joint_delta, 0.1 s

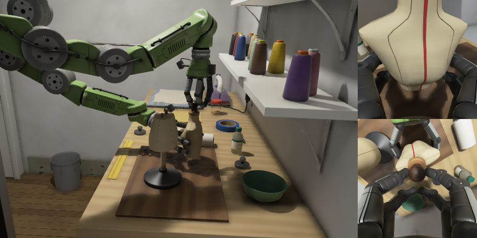R joints -21 60 2 55 108 160 81, 649 8 1141, 2 -2 -100, 66 75 -1, 23, tips 19 -19 147, 18 19 147, -18 8 144, -18 -8 144. L joints -7 -27 76 26 91 -33 8, 637 16 995, 78 -56 -28, -58 -81 2, 85, tips 18 52 147, 18 -49 147, -18 -46 146, -18 46 146. Torso joints 827. Base. Camera 460 -918 1410, 13 94 -33, 99 -12 4

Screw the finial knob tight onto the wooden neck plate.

R501465534518441562704485t500508498i501491497m500500500r500500500 L499497498507503503492485t500461495i501553485m501552482r501449482
